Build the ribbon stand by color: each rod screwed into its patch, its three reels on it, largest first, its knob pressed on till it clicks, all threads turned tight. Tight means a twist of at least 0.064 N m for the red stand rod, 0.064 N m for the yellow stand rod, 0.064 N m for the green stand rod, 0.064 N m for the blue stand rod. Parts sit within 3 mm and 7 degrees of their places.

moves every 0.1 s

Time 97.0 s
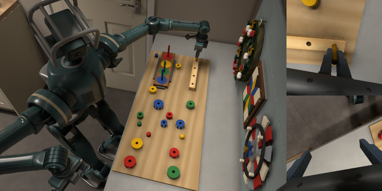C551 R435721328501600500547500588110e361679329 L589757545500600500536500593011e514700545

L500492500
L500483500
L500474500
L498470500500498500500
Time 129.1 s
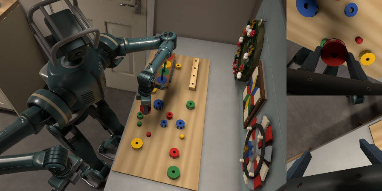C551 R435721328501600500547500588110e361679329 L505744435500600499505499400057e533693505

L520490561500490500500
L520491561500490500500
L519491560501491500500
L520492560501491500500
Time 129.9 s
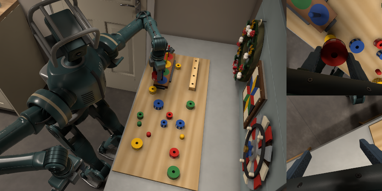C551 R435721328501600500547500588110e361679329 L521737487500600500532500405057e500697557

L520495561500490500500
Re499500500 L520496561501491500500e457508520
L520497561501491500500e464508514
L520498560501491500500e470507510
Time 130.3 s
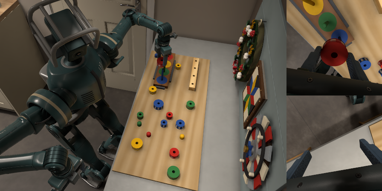C551 R435721328501600500547500588110e361679329 L529735512500600499545499411057e481700566

L520499561501490500500
L520499561501491500500e480496506
L520500562501492500500
L519502558501493499500
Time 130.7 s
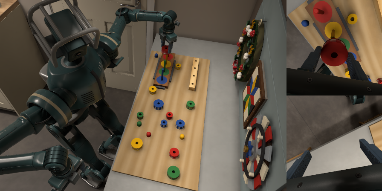C551 R435721328501600500547500588110e361679329 L537735539499600500556500417057e472700569

L518504553501495499500
L515506542
L510508527500499500500
L506507514
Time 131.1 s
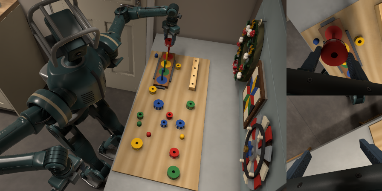C551 R435721328501600500547500588110e361679329 L542737557500600499560500420057e471699569

L503503505
hold
hold
L501501499
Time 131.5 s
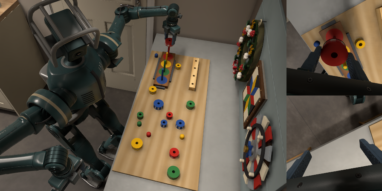C551 R435721328501600500547500588110e361679329 L543738558500600500560500420057e471698569

L501504499
L501507500
L500509500
L499513500
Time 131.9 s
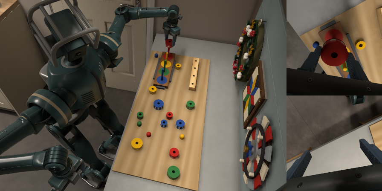C551 R435721328501600500547500588110e361679329 L544741558500600500560500420057e471698569

L500518500e497503501
Re500498501 L500527500e497504500
L500534500e496502500
L500537500e497501499
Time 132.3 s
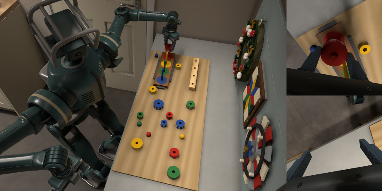C551 R435721328501600500548500588110e361679329 L544751558500600500560500420057e470699569

L499537500
L500529500
L500520500
L500510500
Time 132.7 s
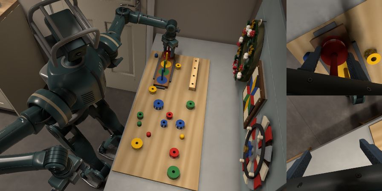C551 R435721328501600500547500588110e361679329 L544764558500600499561500420057e470699569

hold
hold
hold
L500500500501500500511
hold
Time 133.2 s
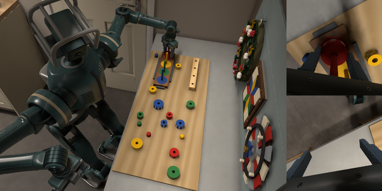C551 R435721328501600500547500588110e361679329 L543765558500600500560500420059e470699569

L500500500500500500500
hold
L500496500
L500489500
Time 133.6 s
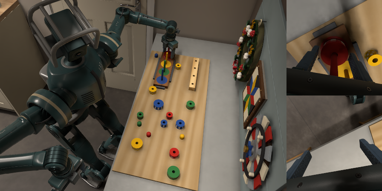C551 R435721328501600500547500588110e361679329 L543765558500600500561500420068e470699569

L499477497500500500503
L498463491
L494456480e498502500
L489457466
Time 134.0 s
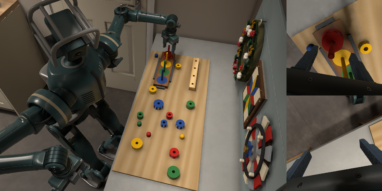C551 R435721328501600500547500588110e361679329 L542751554500600500560500420071e469699569

L486464454
L484473446
L482480442
L481487441e518502495
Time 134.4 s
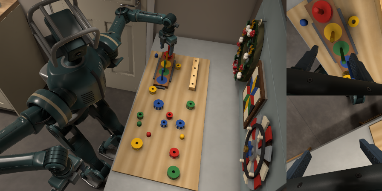C551 R435721328501600500547500588110e361679329 L537739535501600501560500420071e472699569

L480492439
L481495439
L481499439
L480501438
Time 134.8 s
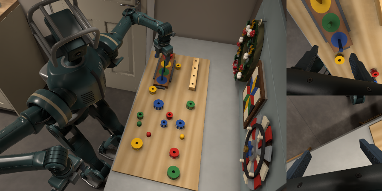C551 R435721328501600500547500588110e361679329 L527735507501600501560500420071e485698565

L480503439
L480505439
L481507439
L481509439e551496456
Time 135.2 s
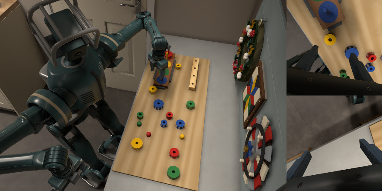C551 R435721328501600500547500588110e361679329 L520737484501600501560500420071e506697552

L481510440
L481511441
L481512441
L481513441e532500433
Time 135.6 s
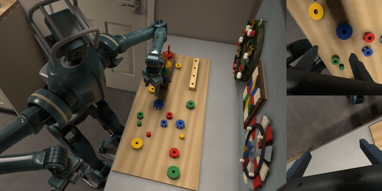C551 R435721328501600500547500588110e361679329 L511742456500600501560500420071e525696528

L481515440
L482515441
L481517441
L482518442
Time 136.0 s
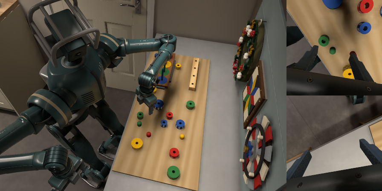C551 R435721328501600500547500588110e361679329 L504747433500600501560501420071e534698498

L482519443
L483519442499500499500e492506438
L484519445
L485519449
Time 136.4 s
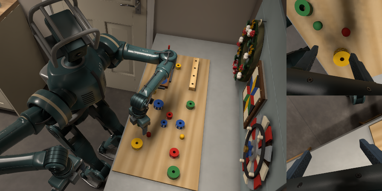C551 R435721328501600500547500588110e361679329 L496755409500600501560500420071e531702471

L488516460
L493511473
L498506485
L500503494
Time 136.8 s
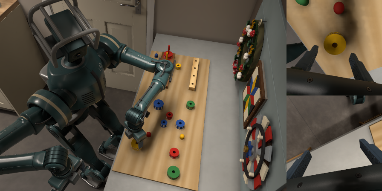C551 R435721328501600500547500588110e361679329 L491761394500600500561500420071e526705459

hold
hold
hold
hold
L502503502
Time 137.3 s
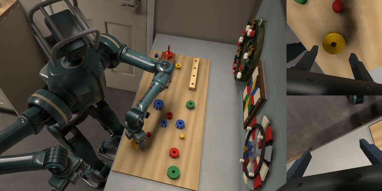C551 R435721328501600500547500588110e361679329 L492761393500600500561500420071e526705459

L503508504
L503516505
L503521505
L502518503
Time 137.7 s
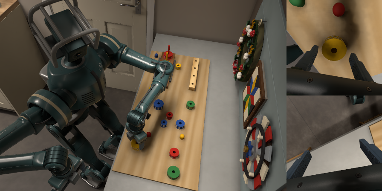C551 R435721328501600500547500588110e361679329 L493767394500600500561500420071e527708461

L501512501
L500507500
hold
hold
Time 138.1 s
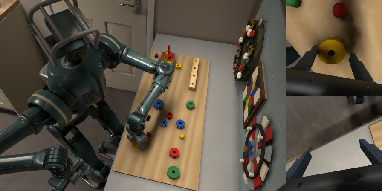C551 R435721328501600500547500588110e361679329 L493771395500600500561500420071e526710461

hold
L500491500
L500483500
L500477501
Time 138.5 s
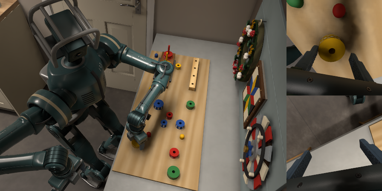C551 R435721328501600500547500588110e361679329 L493767395500600500561500420071e527708461

L500478503e502486502
L501489504e502490503
L500502505
L500507504
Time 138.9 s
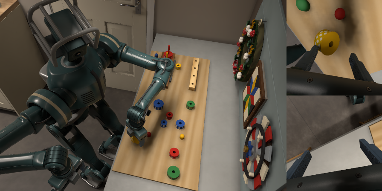C551 R435721328501600500547500588110e361679329 L493762397500600500561500420071e528705463

hold
hold
hold
hold
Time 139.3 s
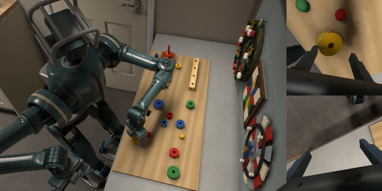C551 R435721328501600500547500588110e361679329 L493763397500600500561500420071e528705463

hold
hold
L499502505
L499505510
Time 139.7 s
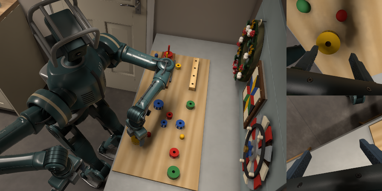C551 R435721328501600500547500588110e361679329 L493763397500600500561500420071e528705464

L499510514
L499514513
L499516509
L499513503
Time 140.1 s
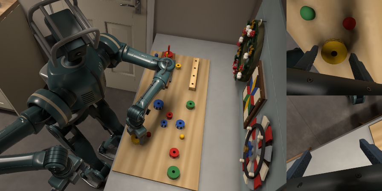C551 R435721328501600500547500588110e361679329 L493769402500600500561500420071e529708467

L500508500
hold
L500500500
hold
L500499500500500500460
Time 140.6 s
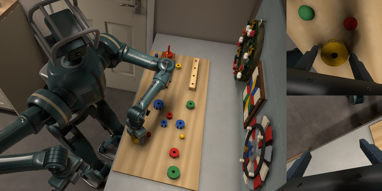C551 R435721328501600500547500588110e361679329 L492771403500600500561500420071e529709467

L500500500500500500460
L500500500500500500460
L500500500500500500460
L500500500500500500490
L500500500500500500490
L500499500500500500490
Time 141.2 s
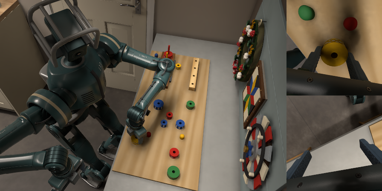C551 R435721328501600500547500588110e361679329 L492771402500600500561500420056e529709467

L501493501
L502486504
L505480516
L510476529
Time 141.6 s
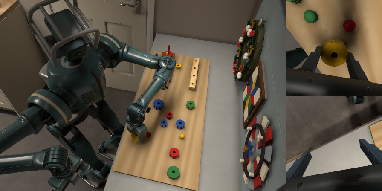C551 R435721328501600500547500588110e361679329 L493765405500600500561500420056e530707470

L515474543
L518474552
L520476558501500501500
L520478559e499486568
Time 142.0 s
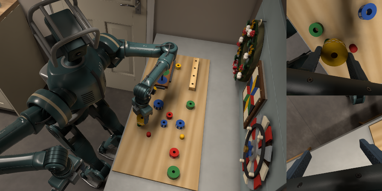C551 R435721328501600500547500588110e361679329 L501755426500600499561499420056e534701493

L521480559e491485571
L521481559
L521482560
L521483560
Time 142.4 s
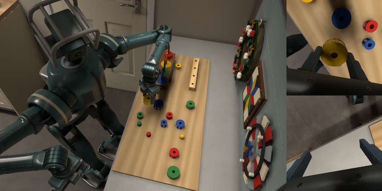C551 R435721328501600500547500588110e361679329 L509746451500600499561499420056e527697524

L521486560
L521487561
L521487562
L522488561
